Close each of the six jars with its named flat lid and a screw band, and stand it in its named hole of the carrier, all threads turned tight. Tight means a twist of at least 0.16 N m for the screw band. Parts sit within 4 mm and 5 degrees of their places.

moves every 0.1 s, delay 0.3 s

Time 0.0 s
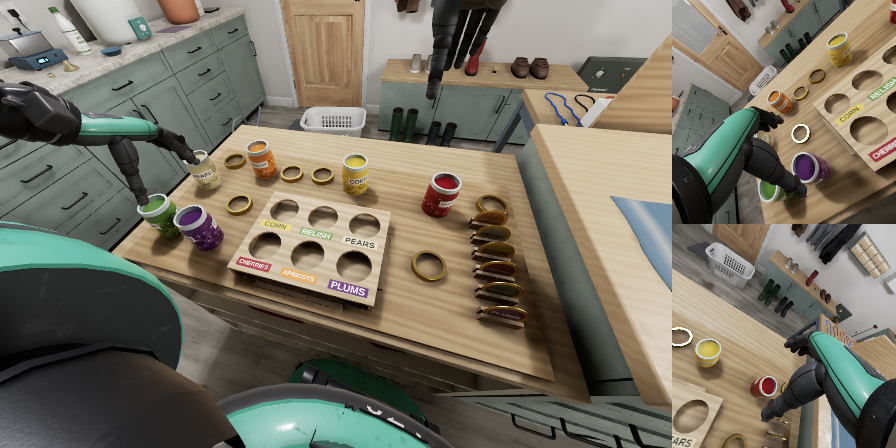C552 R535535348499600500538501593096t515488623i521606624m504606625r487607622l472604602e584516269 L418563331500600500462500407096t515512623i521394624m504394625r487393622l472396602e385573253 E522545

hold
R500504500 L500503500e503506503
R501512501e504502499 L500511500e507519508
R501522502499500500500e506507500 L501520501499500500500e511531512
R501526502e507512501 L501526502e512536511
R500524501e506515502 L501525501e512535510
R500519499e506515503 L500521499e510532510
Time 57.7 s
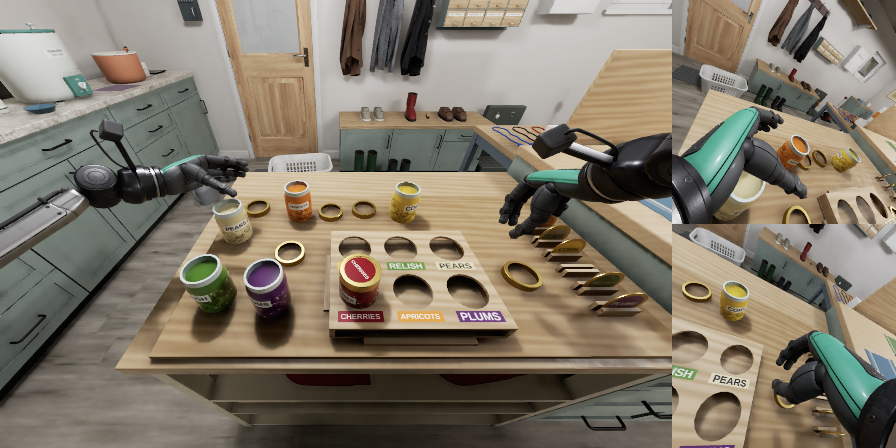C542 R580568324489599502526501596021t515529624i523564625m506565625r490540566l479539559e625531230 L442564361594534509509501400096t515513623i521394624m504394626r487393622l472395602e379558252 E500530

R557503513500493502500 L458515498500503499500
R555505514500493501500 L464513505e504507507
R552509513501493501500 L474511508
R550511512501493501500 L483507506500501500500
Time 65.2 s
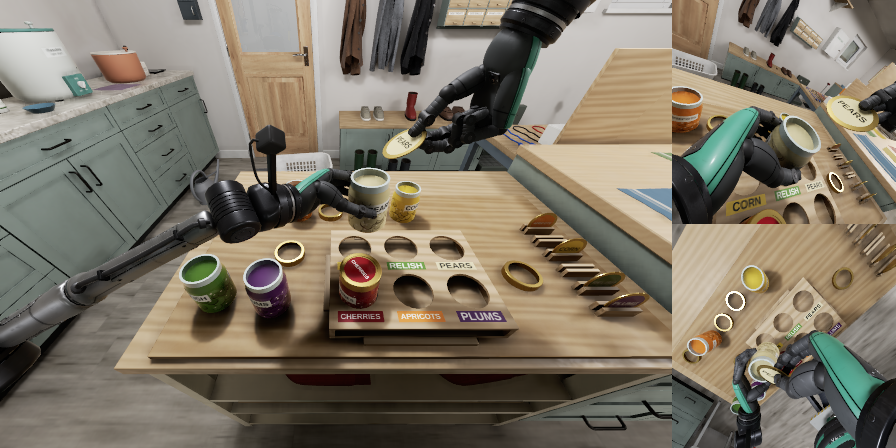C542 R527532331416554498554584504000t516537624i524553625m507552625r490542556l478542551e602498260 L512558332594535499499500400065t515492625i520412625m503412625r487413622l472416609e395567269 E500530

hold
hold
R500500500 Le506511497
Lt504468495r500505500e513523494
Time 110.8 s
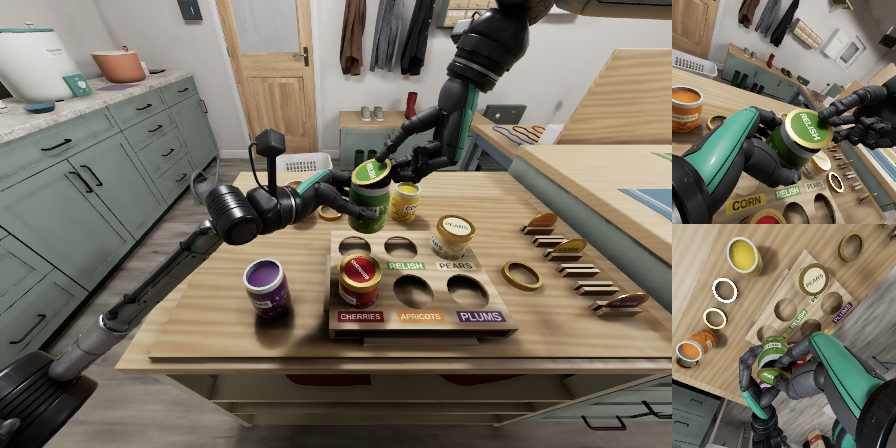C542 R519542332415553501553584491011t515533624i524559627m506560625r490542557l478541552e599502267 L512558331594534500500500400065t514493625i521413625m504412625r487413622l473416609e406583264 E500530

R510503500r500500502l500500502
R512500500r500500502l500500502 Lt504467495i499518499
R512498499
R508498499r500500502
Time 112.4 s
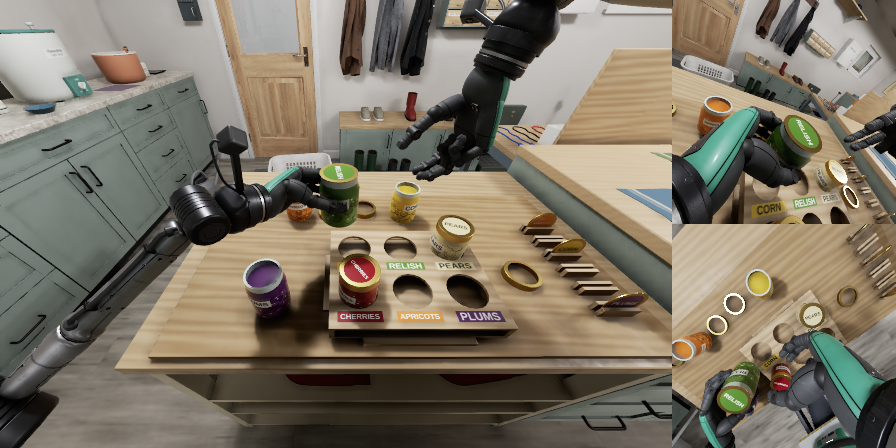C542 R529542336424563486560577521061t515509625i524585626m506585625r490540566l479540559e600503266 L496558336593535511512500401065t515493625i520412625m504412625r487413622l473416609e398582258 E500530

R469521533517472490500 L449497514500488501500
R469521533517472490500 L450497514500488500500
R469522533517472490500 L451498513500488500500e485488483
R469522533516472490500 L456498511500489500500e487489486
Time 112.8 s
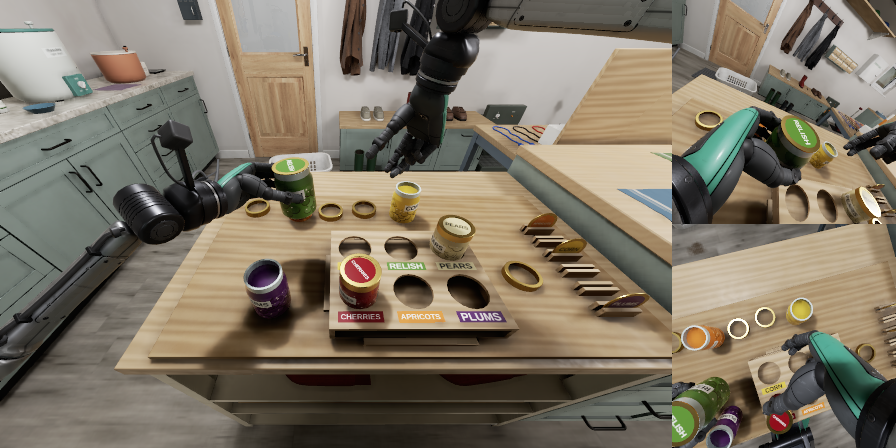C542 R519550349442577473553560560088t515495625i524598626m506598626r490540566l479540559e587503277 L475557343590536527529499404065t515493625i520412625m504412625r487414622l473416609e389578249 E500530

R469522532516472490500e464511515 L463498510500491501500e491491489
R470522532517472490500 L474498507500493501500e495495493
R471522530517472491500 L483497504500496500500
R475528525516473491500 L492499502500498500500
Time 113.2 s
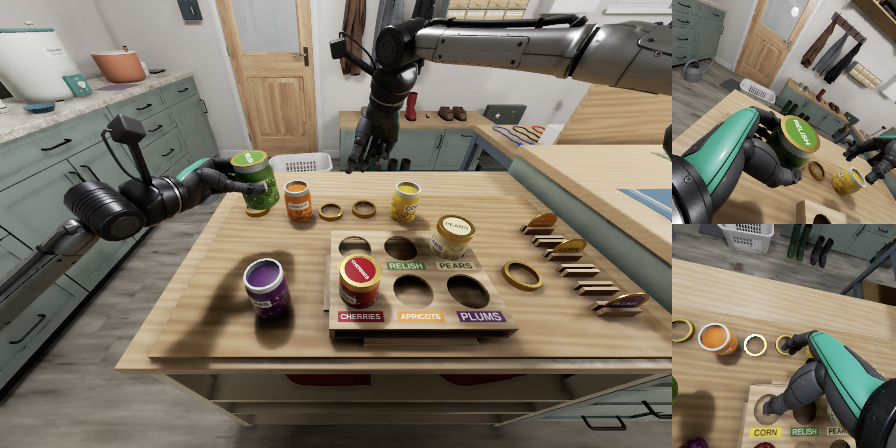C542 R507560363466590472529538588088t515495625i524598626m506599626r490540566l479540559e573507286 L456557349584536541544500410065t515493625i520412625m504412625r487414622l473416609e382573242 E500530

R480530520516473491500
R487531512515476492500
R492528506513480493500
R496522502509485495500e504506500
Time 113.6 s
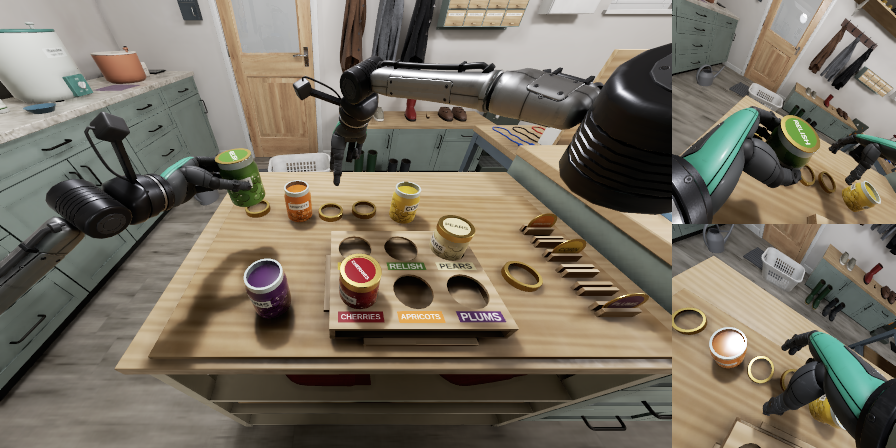C542 R497571375488598484494516599088t515495625i524598626m506599626r490540566l479540559e559515291 L449557352582536545548500412065t515493625i520412625m504412625r487414622l473416609e381571240 E500530

R498516500506490497500
R499508499503495499500
hold
R501499499 L500499499
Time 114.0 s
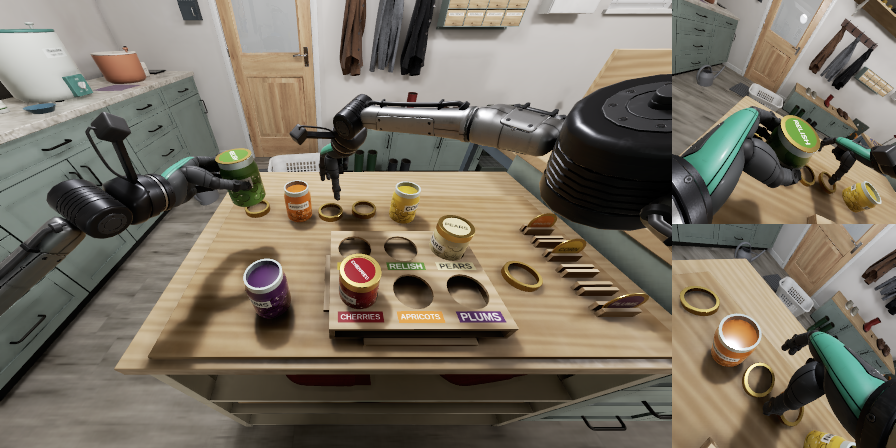C542 R495582378500600497468502595088t515495625i524598626m506599626r490540566l479540559e558520293 L450557352582536545548500412065t515493625i520412625m504412625r487414622l473416609e381572240 E500530

hold
hold
hold
hold
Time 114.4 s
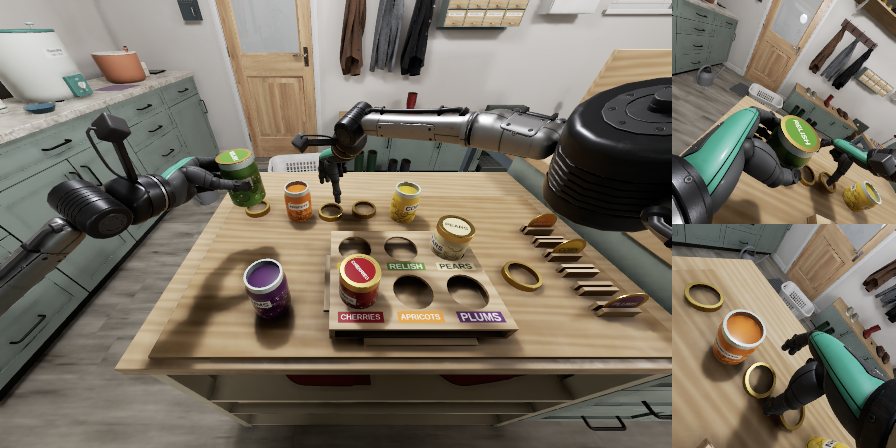C542 R495583378500600499466501594088t515495625i524598626m506599626r490540566l479540559e559521293 L450557352582536545548500412065t515493625i520412625m504412625r487414622l473416609e381572240 E500530

hold
R501498500
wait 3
R500505499
R499511499501500500500
R499519499
R499524499
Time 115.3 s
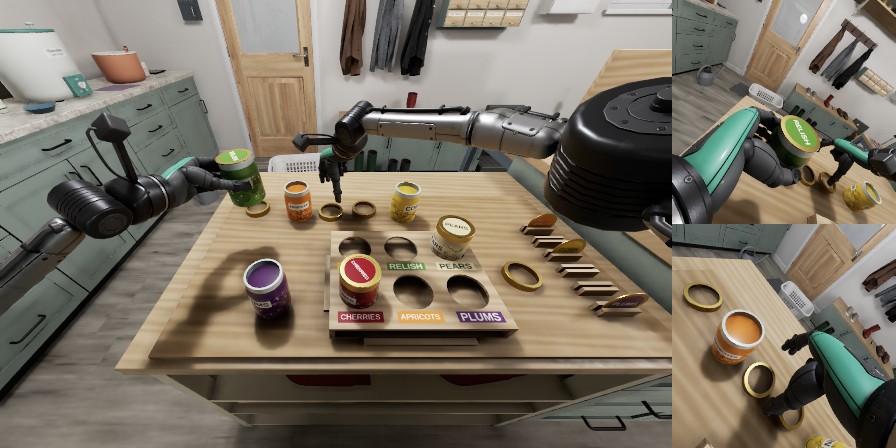C542 R495583378500600499466501594088t515495625i524598626m506599626r490540566l479540559e559521293 L450557351582536545548500412065t515493625i520412625m504412625r487414622l473416609e381572240 E500530

R499527499
R499525500501499500500
R499521500
R500517499e497506501
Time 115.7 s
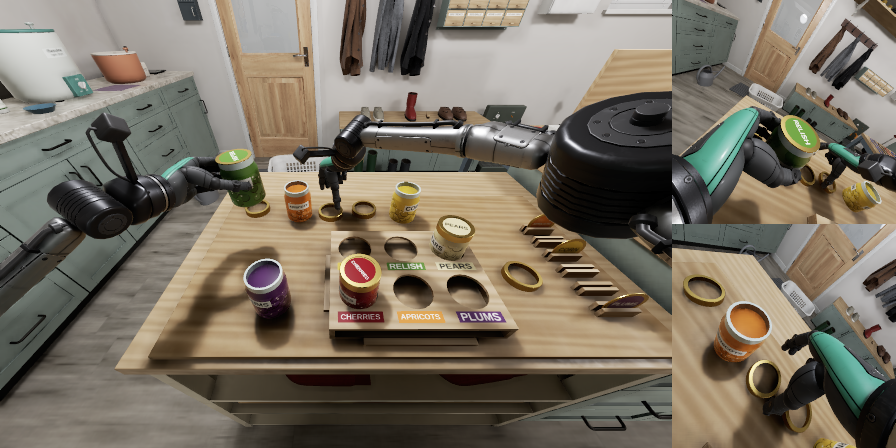C542 R494590378500600500466500594088t515495625i524598626m506599626r490540566l479540559e559524293 L449557351582536545548500412065t515493625i520412625m504412625r487414622l473416609e381572240 E500530

R500513499e496503501
R500510499
R500506500
R501502500
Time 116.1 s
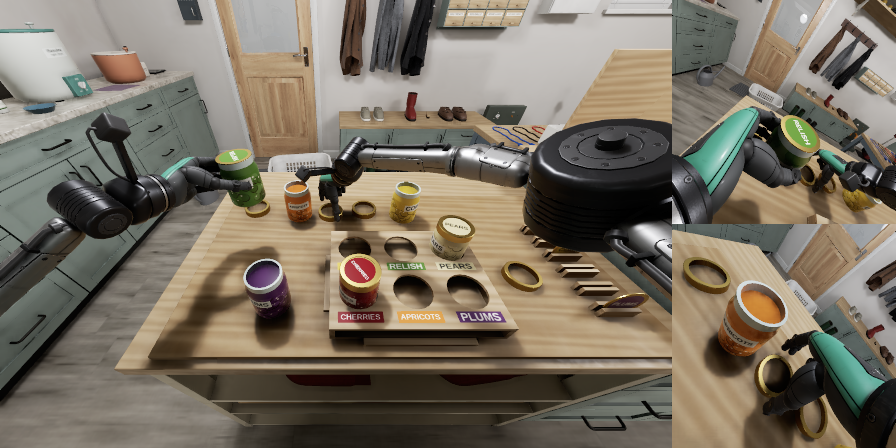C542 R494600378500600500465500594088t515495625i524598626m506599626r490540566l479540559e558528294 L449557351582536545548500412065t515493625i520412625m504412625r487414622l473416609e381572240 E500530

hold
hold
Rt500504500i500496500m500496500 Lt502467495i501519499r501504499
hold
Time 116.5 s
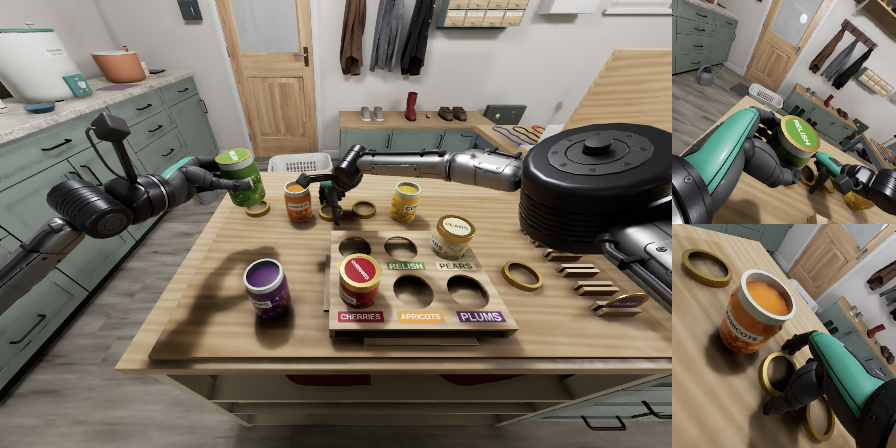C542 R494603378500600500465500594088t515495625i524598626m506599626r490540566l479540559e557529294 L450557351582536545548500412065t515493625i520412625m504412625r487414622l473416609e381572240 E500530

Rm500496500
Rt500503500i500497500m500495500
Rt500503500i500497500m500495500
Rt500503500i500497500m500495500
Rt500503500i500497500m500495500
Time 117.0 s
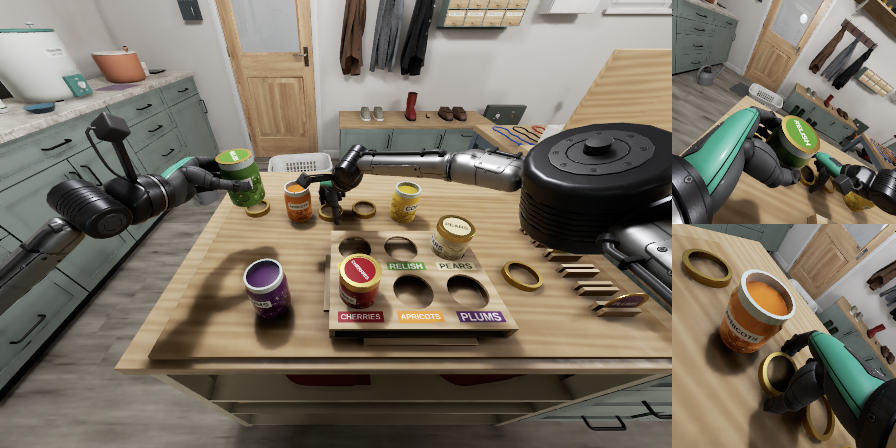C542 R494603378500600501465500594081t515499625i524594626m506595626r490540566l479540559e557529294 L449557351582536545548500412065t514493625i521413625m505412625r487414621l473416609e381572240 E500530

Rt500503500i500497500m500495500 Lt504467495m499510500r500505500
Ri500497500m500495500
R500499499t500503500i500497500m500499500
Rt500498500i500496500
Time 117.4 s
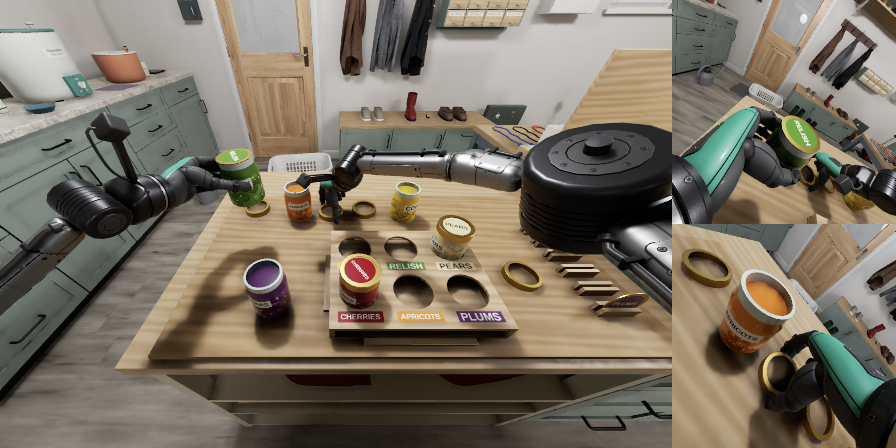C542 R494603378500600501465500594073t515502625i524590626m506589626r490540566l479540559e557529294 L450557351582536545548500412065t514493625i521413625m505412625r487414621l473416609e381572240 E500530

Rm500501500
Rt500501500i500501500m500499500
Rt500508500i500499500m500496499r500501499l500500499
Rt500514500i499496500m500493499r500500497l500500497
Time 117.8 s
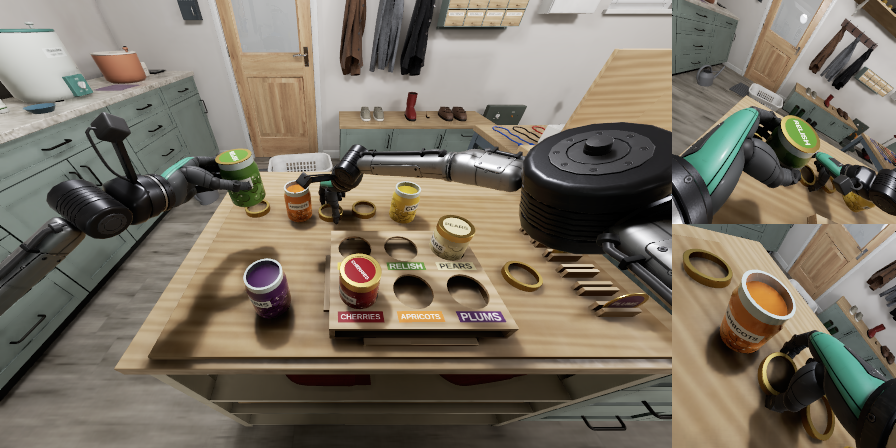C542 R494602378500600500465500594070t515502625i524586626m506587626r490540566l479540559e557529294 L450557351582536545548500412065t514493625i521413625m504412626r487414621l473416609e381572240 E500530

Rt500515500i499494500m500492499l501500497
R500495500t500514500i499493500m500491499r500500497 L503498498t505467495m500510499
R500489499i500493500r500500497l501501498 L508498497500502500500
R501478499500498500500l500501498 L517498494500504500500
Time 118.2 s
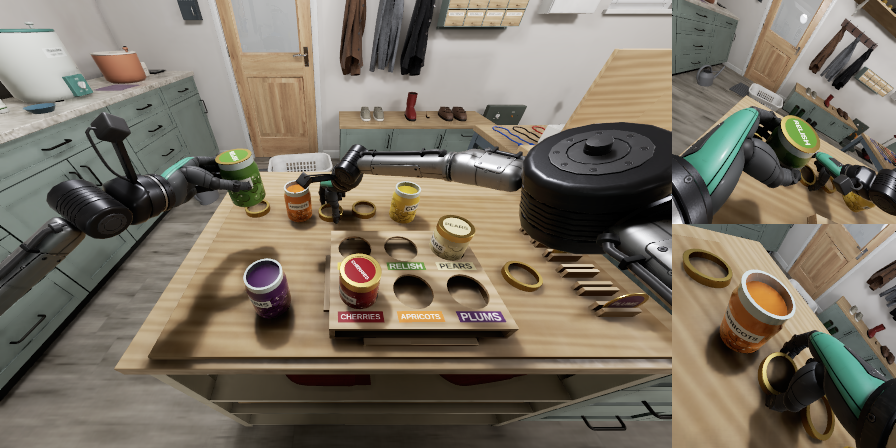C542 R494602378500600501465500594067t515505625i524586626m506586625r490540564l478540557e557529294 L450557351582536545548500412065t514493625i521413625m504412626r487414621l473416609e381572240 E500530

R501468498500495500500t500514500r500500497l500500498 L526498492500506500500
R501457496500487500500r500500497l500500498 L536498489500509500500
R503450492499477499500 L544498486500511500500
R504445491499470498500r500501498l500501498e514490496 L549499485500512500500
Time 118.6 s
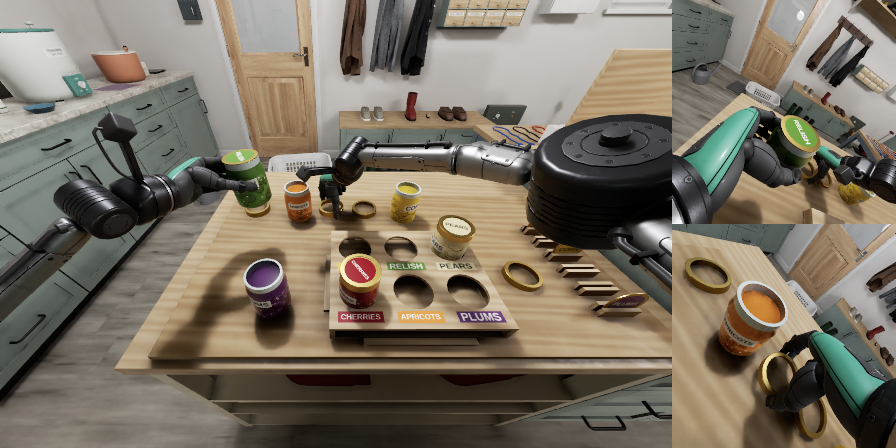C542 R494596378500600501464500593066t515505625i524586626m506586625r490540561l479540555e558527294 L454557350583536542545500411065t516493625i521413625m504412626r487415621l473416609e382572241 E500530

R504445490499466498500e506491497 L551499485501512500500
R504446489500465498500 L551498485501512500500
R504447487499464498500t501515500r499501499l500501499 L551498485500512500500t502467495
R505450483499464498500 L550498485500512500500e520507522
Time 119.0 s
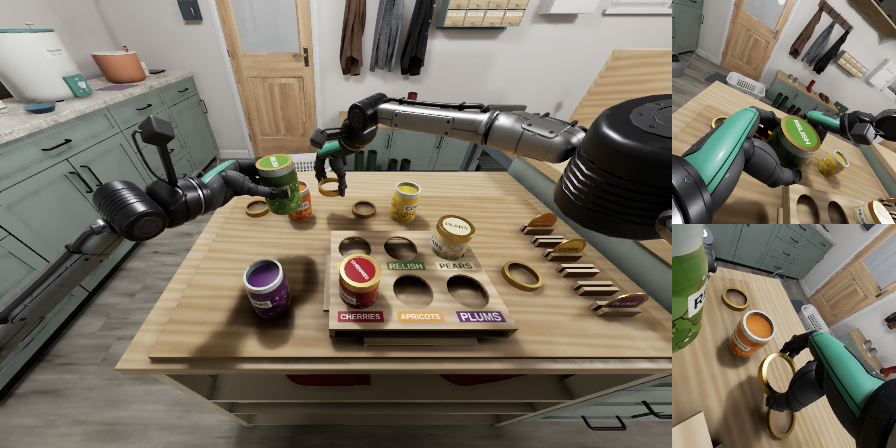C542 R495576375502600500435501576066t515505625i524585626m506586625r490540558l479541552e564523292 L473557344589536529531500405065t516493625i521413625m504412626r487415621l473416609e386576247 E500530

R507453478499465498500 L550498485500512500500e521505522
R510456472499465498500r500501499 L546498486500511500500
R512460466499465498500 L540498487500510499500
R513466462499465498500 L531499490500508500500
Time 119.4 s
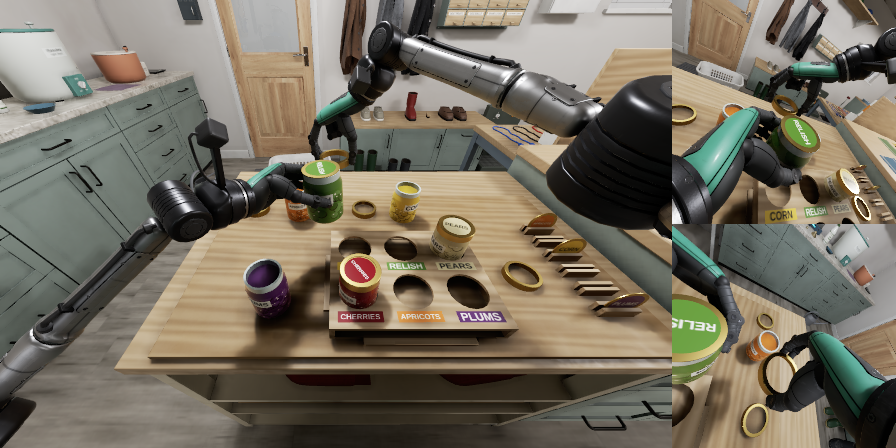C542 R497555370504600502406503534066t515505625i524585626m506586625r490541557l478542551e561520292 L494557337592536513514500401065t515493625i521413625m504412626r487415621l473416609e395580256 E500530

R515472459499465497500 L522499493500505500500
R516480456499465497500e513491496 L513499496500503500500
R516491454498465497500
R516500456498468497500
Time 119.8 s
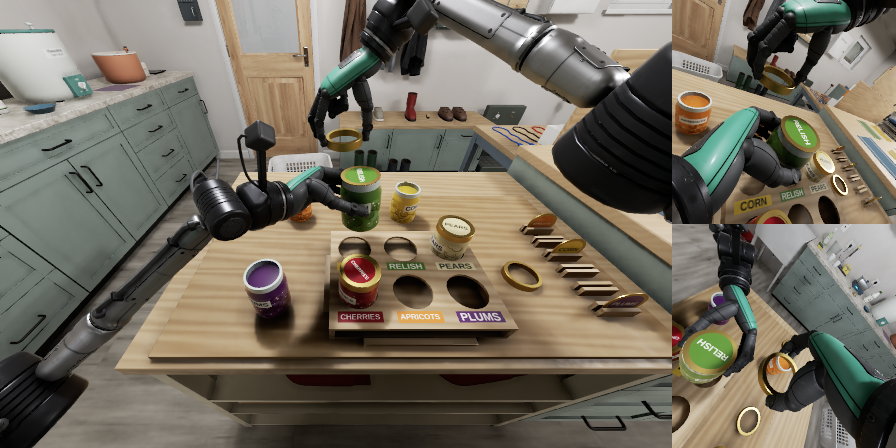C542 R502539356505600504401505485066t515505625i524585626m506586625r490542556l478542551e559515291 L510557332593536501501500400065t515493625i521413625m504412626r487415621l473416609e403582263 E500530

R514508461498472498500 L499499499
R511509469499478498500
R508508477499484498500e514505497
R505505485499491499500e508501498 Le499501502
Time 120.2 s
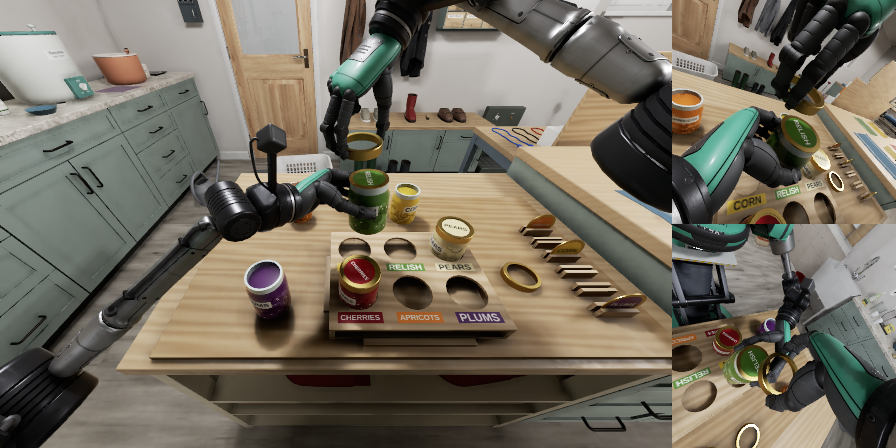C542 R509536339505600507419508442066t515505625i524585626m506586625r490542556l478542551e567514290 L512558332593536499499500400065t515493625i521413625m504412626r487415621l473416609e406583265 E500530

hold
hold
hold
hold
